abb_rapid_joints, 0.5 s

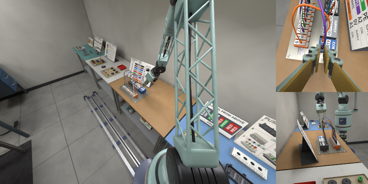R joints 21 42 119 98 20 -137, 800 -172 187, 45 19 -87, 37 -93 -1, 8. Torso joints 228. Base. Head -20 44. Camera 56 182 861, 68 -25 -69, -34 -94 0
MoveAbsJ [20.9,41.7,119.2,98.0,19.9,-136.8], vmax, fine, tool0;
g_MoveTo 8.2;
Set_torso [227.7];
Set_base [0.0,0.0,0.0];
Set_head [-20.1,44.1];

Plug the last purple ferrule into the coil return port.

MoveAbsJ [19.3,48.2,117.4,115.1,21.0,-152.9], vmax, fine, tool0;
g_MoveTo 0.0;
Set_base [-0.1,0.1,0.0];
